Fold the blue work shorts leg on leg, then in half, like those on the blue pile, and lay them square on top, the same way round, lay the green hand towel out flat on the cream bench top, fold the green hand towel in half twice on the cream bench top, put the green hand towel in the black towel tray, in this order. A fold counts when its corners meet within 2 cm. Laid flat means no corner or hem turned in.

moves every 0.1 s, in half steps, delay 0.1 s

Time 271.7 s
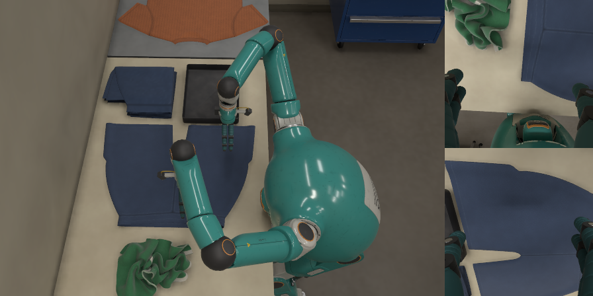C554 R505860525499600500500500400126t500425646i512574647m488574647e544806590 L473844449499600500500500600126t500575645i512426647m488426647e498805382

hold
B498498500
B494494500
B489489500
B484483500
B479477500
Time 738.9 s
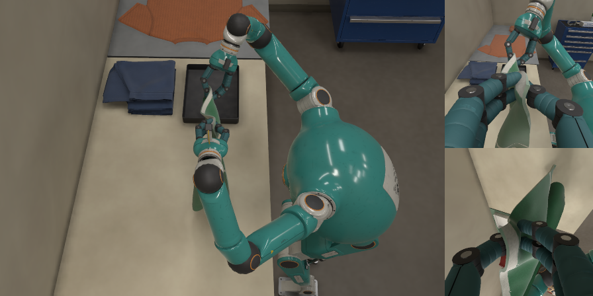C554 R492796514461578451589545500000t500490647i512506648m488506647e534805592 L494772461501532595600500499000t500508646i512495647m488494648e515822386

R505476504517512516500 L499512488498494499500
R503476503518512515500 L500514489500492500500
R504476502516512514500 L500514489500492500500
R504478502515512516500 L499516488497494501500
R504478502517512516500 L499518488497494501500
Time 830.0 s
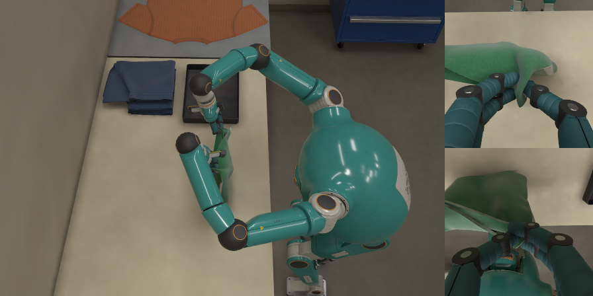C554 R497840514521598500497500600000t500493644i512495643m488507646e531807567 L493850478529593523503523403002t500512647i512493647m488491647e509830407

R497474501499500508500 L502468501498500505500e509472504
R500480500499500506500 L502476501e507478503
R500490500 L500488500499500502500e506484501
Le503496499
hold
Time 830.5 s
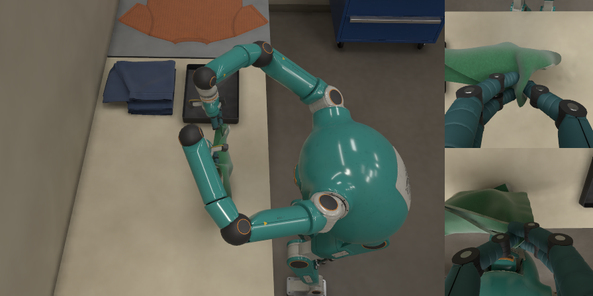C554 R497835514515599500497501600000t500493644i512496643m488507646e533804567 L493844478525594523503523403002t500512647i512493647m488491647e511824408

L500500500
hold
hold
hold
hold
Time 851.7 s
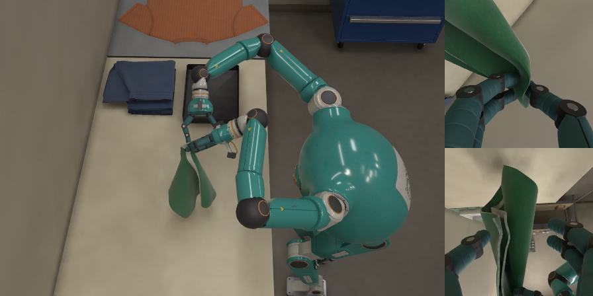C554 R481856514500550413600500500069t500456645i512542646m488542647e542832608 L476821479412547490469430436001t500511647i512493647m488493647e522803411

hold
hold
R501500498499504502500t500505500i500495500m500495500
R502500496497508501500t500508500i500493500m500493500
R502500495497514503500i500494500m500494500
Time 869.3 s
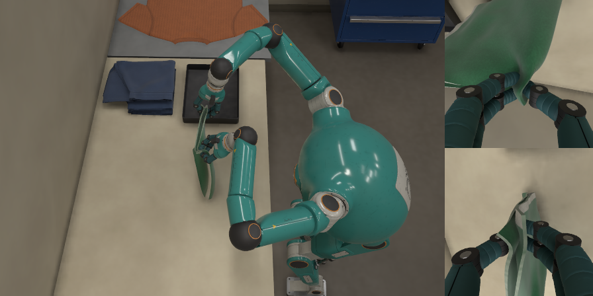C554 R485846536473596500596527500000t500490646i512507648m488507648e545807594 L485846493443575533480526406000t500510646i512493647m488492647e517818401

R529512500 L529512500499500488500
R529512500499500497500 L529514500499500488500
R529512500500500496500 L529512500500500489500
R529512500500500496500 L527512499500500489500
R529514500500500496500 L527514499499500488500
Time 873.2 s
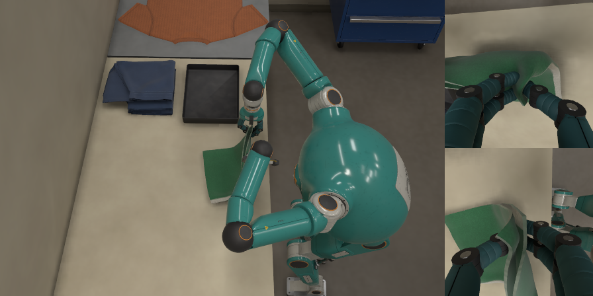C554 R527877537500600500600500493000t500490646i512507648m488508648e552814608 L525876495487593534488532406000t500510646i512493647m488493647e512825403

R499500502 L500500500
R499500502
hold
hold
R496502500499498497500 L498504499501498498500
R489506500499496493500 L496508498501496498500
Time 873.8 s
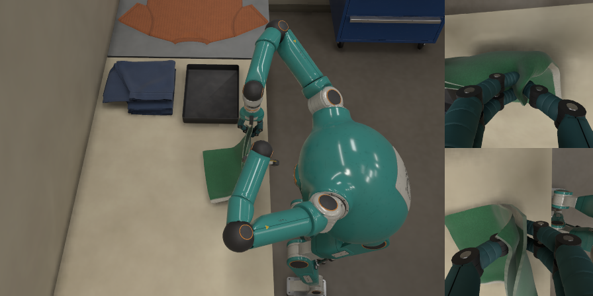C554 R527877538500600500600500493000t500490646i512507648m488508648e552814608 L525876495488593534488532406000t500510646i512493647m488493647e513825403

R480510500500494491500 L492512499498492499500
R474512499500492489500e480504486 L490516498498490499500
R470516498500490485500e473506481 L486522498501490498500
R467520496498488484500 L484524497501488498500
R466522498498490484500 L482524496499490497500
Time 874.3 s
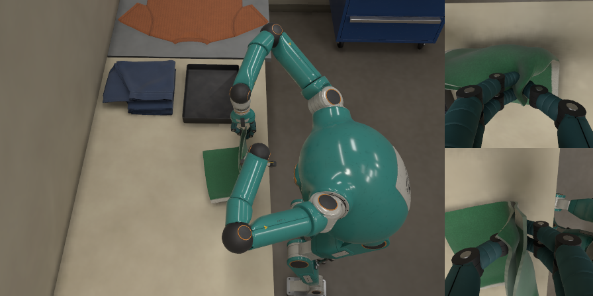C554 R522880537510600500600490499000t500490646i512507648m488508648e547816605 L522880494487594533495532406000t500510646i512493647m488493647e512827403

R466522498501494483500 L480524495499494497500
R467522496503496484500 L478526495502496496500
R468524494502496486500 L476524494502496496500
R469524495500496485500 L476524494499496497500
R469526497501496483500 L476524496499496497500
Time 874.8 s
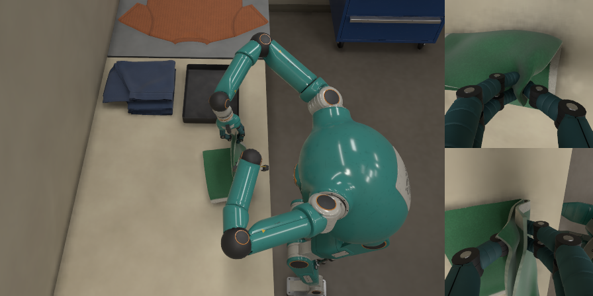C554 R513886536525597502597475506000t500490646i512507648m488508648e538822598 L516887493488594532502533406000t500510646i512493647m488493647e511831401

R468526494501496483500 L473524497501494498500
R468524494501496483500 L474524495502494496500
R468524494501496483500 L474522495500496496500
R468524494500498485500 L471520496500498496500
R467522496503500484500 L469520495500500496500
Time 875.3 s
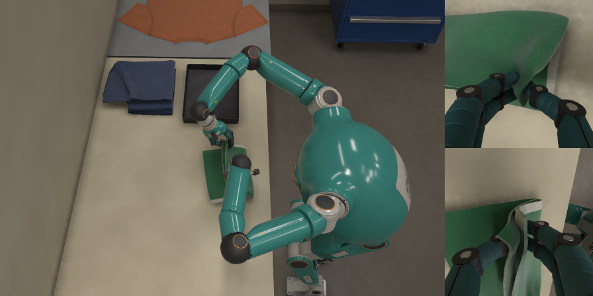C554 R504893534543590504590457509000t500491646i512508648m488508648e528829588 L508894492489594531507532406000t500510646i512493647m488493647e511836399

R467522496503500484500 L469520495500500496500
R465522495501498483500 L468520494500498496500
R465522495501498483500 L468520494502498495500
R465522495503500484500 L468520494502500495500
R468522494503500484500 L468518494500498496500e498508499
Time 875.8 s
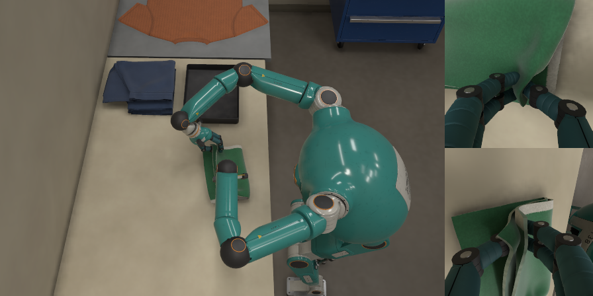C554 R494899533557582506581443509000t500491646i512508648m488508648e521839576 L499899490494594532509533406000t500510646i512493647m488493647e511841398

R471520496502496486500e482528433 L471516496500496496500e497502501
R476518496503494488500e487522431 L476514496501496498500
R483512494501496492500e491514441 L482510496501496498500
R488508497501496494500e496504450 L487506499
R493504501501498498500e498496471 L494504499500498500500
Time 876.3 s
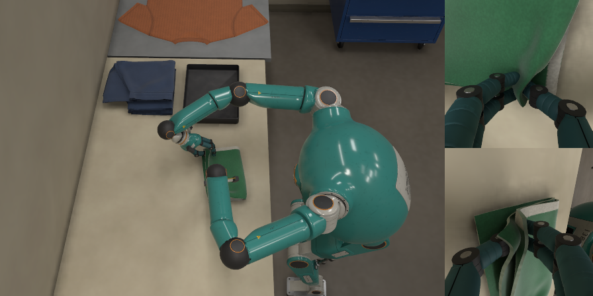C554 R488903532566575508574434510000t500491646i512508648m488508648e516846558 L493903489496594532513533406000t500510646i512493647m488493647e510843397

hold
hold
R500502500
hold
hold
R502490501499500502500 L502490501499500502500
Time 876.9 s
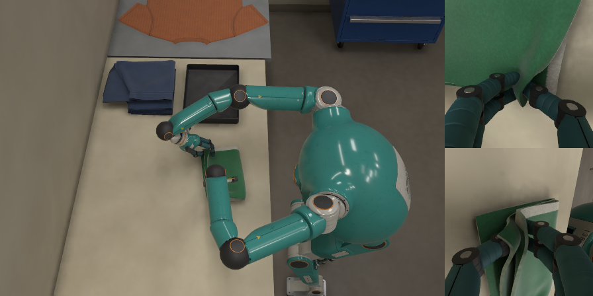C554 R487904532566574509574433510000t500491646i512508648m488508648e516846554 L492904489496594532513533406000t500510646i512493647m488493647e510843397

R502478501500500504500 L502478501499500506500
R504466502500500509500 L506466501497500512500
R508456501499500513500 L511458500498500514500
R518448504497500516500 L519450502497502516500
R527444503495500520500 L525448503496502518500
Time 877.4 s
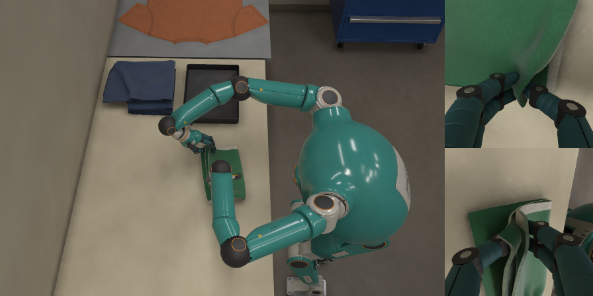C554 R488897532561578509578438511000t500491646i512508648m488508648e518837560 L493897489488594531511532406000t500510646i512493647m488493647e511839397

R533452504496502518500 L531456505498500519500
R533462504497502516500 L531466503498500514500
R527474503499500513500 L525476503498500510500
R521482503499500508500 L519486502499500508500
R510492502 L511494500
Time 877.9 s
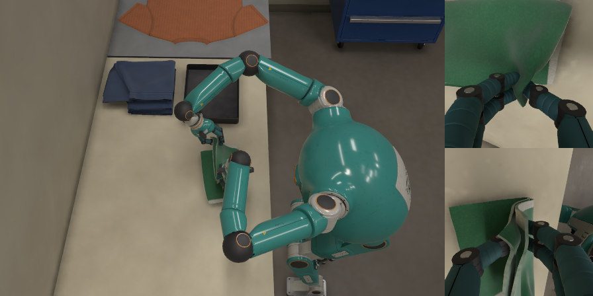C554 R495886533549587507586451512000t500491646i512508648m488508648e526821574 L500886490475592529505532405000t500510646i512493647m488493647e512832399

R502498501
hold
hold
L500500500
hold
R497500501 L496500498
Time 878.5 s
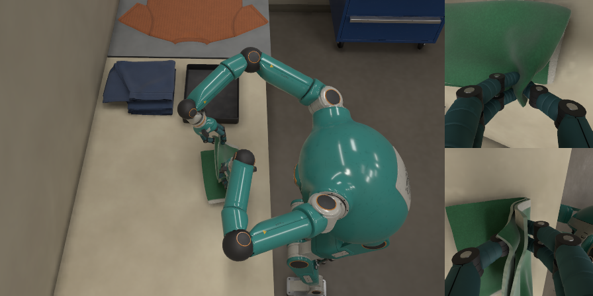C554 R497884533547588506587453512000t500491646i512508648m488508648e527820576 L502885490473592529505531405000t500510646i512493647m488493647e512831399

R491502500501500498500 L492500499500500496500
R483504499501500494500 L486504498501500494500
R477508496501500492500 L477508496501500492500
R473518497502500490500 L476516496502500490500
R473528497503500488500 L477526496500500489500
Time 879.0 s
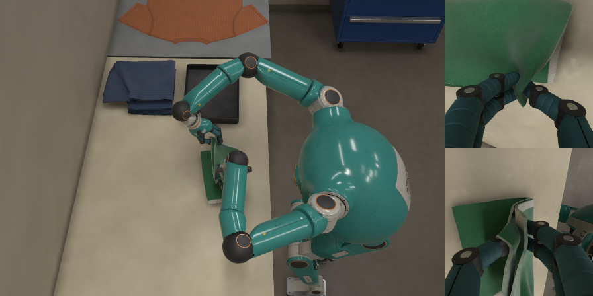C554 R493886533551586507585449511000t500491646i512508648m488508648e524823572 L498886490478593530506532405000t500510646i512493647m488493647e512833398

R477536498502498486500 L477534498500500489500
R480538500501498487500 L478536499502500490500e497516497
R483540499500500489500 L482538496503500488500
R484540497502500490500 L484538497501498487500
R486540498501500492500 L487538499501498487500
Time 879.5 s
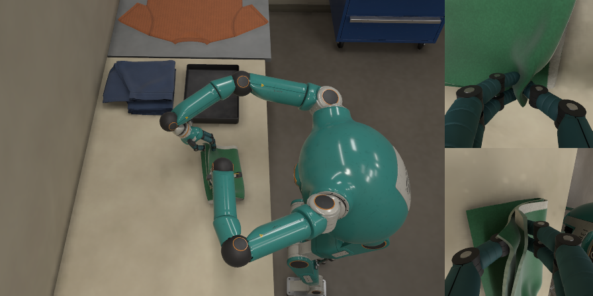C554 R488896532561579508578439511000t500491646i512508648m488508648e518836561 L493896489488594531510532406000t500510646i512493647m488493647e511838397

R489534500501500494500 L489532500502500490500
R494526499502500495500 L492526499501500492500
R496520498502500496500e495522476 L495520498501500494500
R496512500e498510484 L496512498
R498504499e500498491
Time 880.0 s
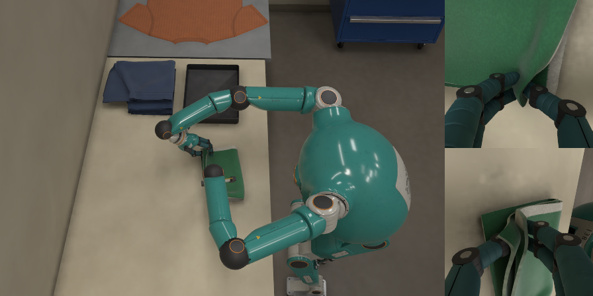C554 R485903532565575509575434510000t500491646i512508648m488508648e516846553 L490903489496595532513533406000t500510646i512493647m488493647e510843398

R500500500e500498500
hold
hold
L500500500
Rt500514493i500488494m500487494 L501500498498500499500t500486493i500509495m500509495
Rt500503497i500498497m500497497 L502498496496500498500t500501497i500495499m500495499
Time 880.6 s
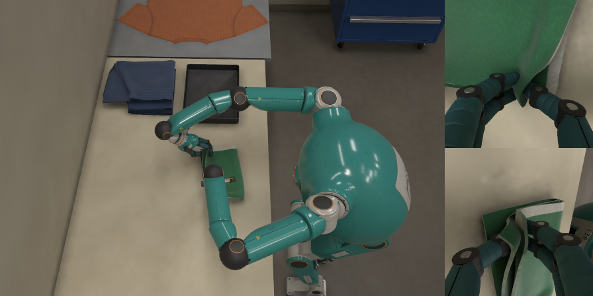C554 R485904532565576509575434510000t500491646i512508648m488508648e516846552 L490903489496595532513533406000t500510646i512493647m488493647e510844398

Rt500491499i500509498m500509498 L500496496494500499500t500518499i500479500m500479500
R499498502t500487500i500512499m500512499 L500496496494500499500t500524499i500478500m500477500
Rt500487500i500513499m500513499 L500494496496500500500t500525500i500475500m500475500
R500498500t500492501i500508500m500508500 L501494494496500500500t500513500i500486500m500487500
R496498498499500502500t500497500m500503500 L501496494494500499500t500504500m500494500
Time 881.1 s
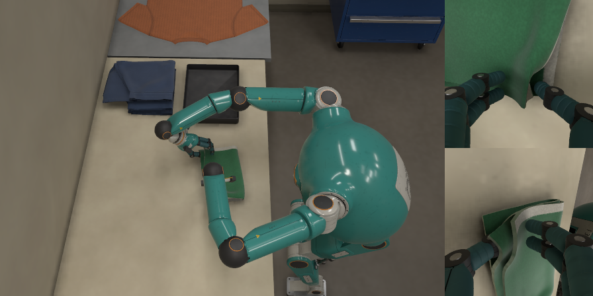C554 R485903532565575509575434510021t500480645i512518646m488518647e516846552 L491903488496596528513528405042t500531645i512473647m488472647e510843399

R490498498499500506500 L500498496495500498500i500499500
R487500499499500508500 L500500496495500498500
R486500498499500508500 L500500496494500499500
R486500498500500511500t500501500 L502500496494500499500
R486498498500500511500 L500500496496500500500
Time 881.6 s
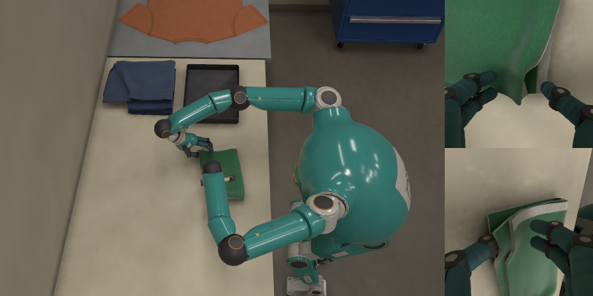C554 R483903531561579508578438510027t500477645i512521646m488521647e516846552 L491902486497597523513523404052t500535645i512466647m488466647e509842400

R486498498498500510500 L500500496496500500500
R486500498498500510500 L501500494494500499500
R485500500498500510500 L502500495494500499500
R486500498500500511500 L502500496494500499500e499488508
R486500498500500511500 L500500496494500499500
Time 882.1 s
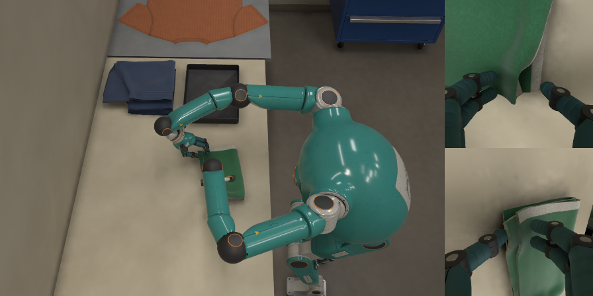C554 R478903531553585507584447511026t500478645i512521646m488521647e516843553 L491902484498598518513518402052t500535645i512466647m488466647e509841402

R486500498499498508500 L500498496496500500500
R487500499499500506500 L500500496496500498500
R495500498500500504500 L499500497498500499500
hold
hold
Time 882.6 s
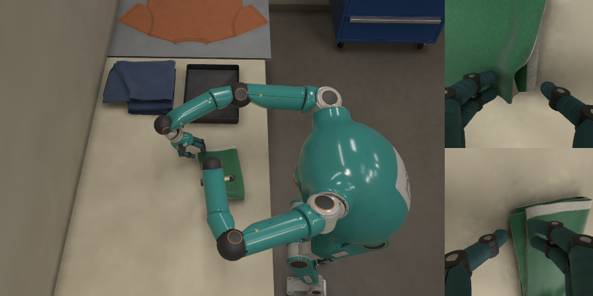C554 R475903530547588507587453512026t500478645i512521646m488521647e517842553 L491902483499599514513514402052t500535645i512466647m488466647e508839403

hold
R499490502501504503500t500498500i500502500m500502500e503482503 L500492500500504500500t500495500i500506500m500505500
R498480504502510505500 L498480499501508498500
R498468505504514511500 L496468500499512497500t500495500m500505500
R498466505507518514500 L494466499499516497500t500497499i500503499
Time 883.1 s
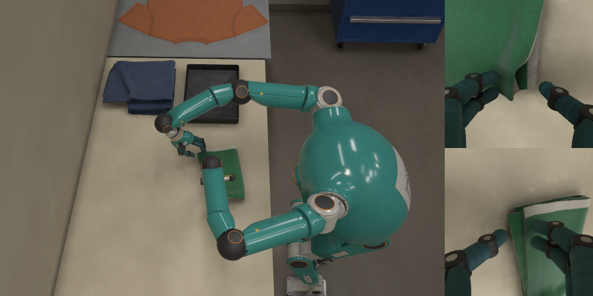C554 R475901531545589506589455508028t500477645i512523646m488522647e517838554 L491900483499599514510514402046t500532645i512470647m488468647e508839403

R499472508507526514500 L493472501502524496500t500489498i500508498m500508499
R502486510507530514500 L491484500503528493500t500499500i500501500m500502500
R504494511506532511500 L488492501504532491500i500499500
R504498511504532511500 L488496501504534491500m500498500
R507500510502532510500 L488496501505534494500
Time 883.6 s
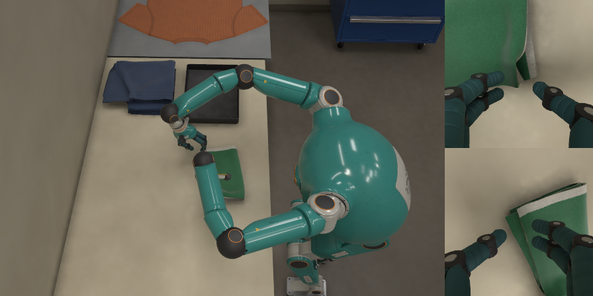C554 R475895533534594502593466483030t500476645i512523646m488523647e521827563 L489894483508599515488516402036t500527645i512474646m488474647e508838404

R508498510502532510500 L488498501505534494500
R508500510504532511500 L488498503506534492500
R508500510504532511500 L488498503504534491500
R510500511502534510500e522468525 L488500501504534491500e491504520
R510500511502534510500e523470526 L489500504506536492500
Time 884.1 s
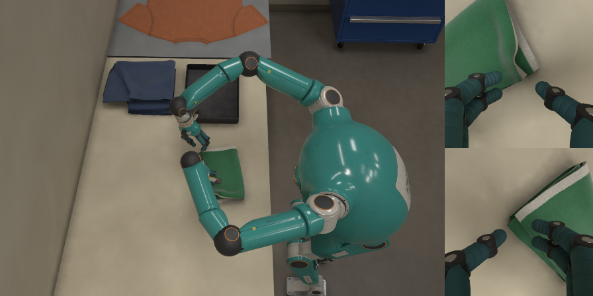C554 R477895535524597496586476454030t500476645i512523646m488523647e525821573 L486893484520597515458522412039t500529645i512472646m488472646e506842408

R511500509504532511500e519482531 L492498503505536494500
R509502509504532511500e516490532 L494500504505534494500
R508500506502532510500e518488528 L494502504506534492500
R508500506501534507500e514494526 L497504503508534493500
R508504506500534504500e511500525 L497504503510532493500
